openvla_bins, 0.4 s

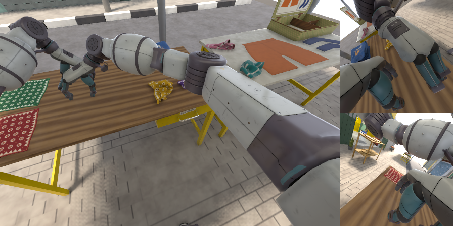R -432 -88 649, -22 69 69, -89 15 -43, 70, tips 22 13 153, 30 103 154, 6 103 154. L -480 -169 708, -22 67 71, -89 15 -43, 70, tips 21 -13 154, 30 -103 155, 6 -103 155. Base. Head -12 52. Camera 1411, 0 -62 -79

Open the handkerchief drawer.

149 129 125 129 139 136 140 128 131 128 128 125 128 128 125 128 128 131 123 130 122 119 142 129 126 128 128 130 128 128 131 128 128 128 128 128 128
